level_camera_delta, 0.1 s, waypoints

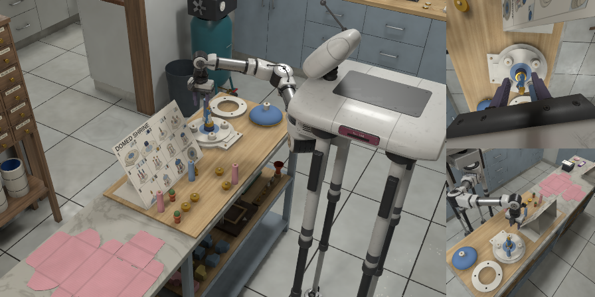R -96 1248 1953, 0 100 1, -96 0 27, 44. Base. Camera 1477, 0 61 79, 100 0 0

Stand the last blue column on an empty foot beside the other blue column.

R479519339499501500500
